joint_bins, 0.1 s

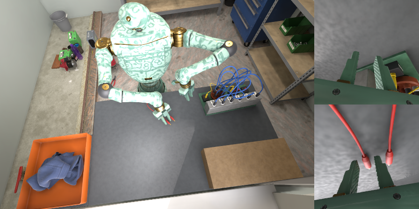R joints 94 4 -106 90 -143 66 -133, 518 96 18, 44 29 -85, -56 83 0, 28. L joints 113 56 -116 137 -143 105 -86, 392 268 81, 23 24 -94, -71 70 0, 28. Torso joints 314. Base. Camera 900 53 1028, -46 -1 -89, 12 99 -7

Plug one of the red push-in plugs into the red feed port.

127 128 128 127 128 127 128 66 128 128 128 128 128 128 128 66 128 128 128 128
